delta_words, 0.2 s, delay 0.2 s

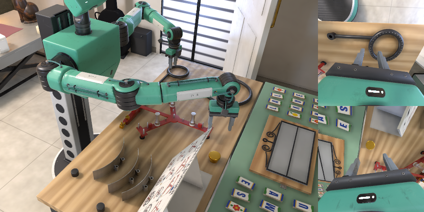R 274 802 885, 0 100 -2, -100 0 5, 72. L 113 917 1578, 0 100 0, 60 0 80, 40. Base. Camera 1006, 2 62 78, 100 -3 0

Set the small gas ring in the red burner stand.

R right 0 L right 1 down 29 near 1 tipnear 1 B500500500
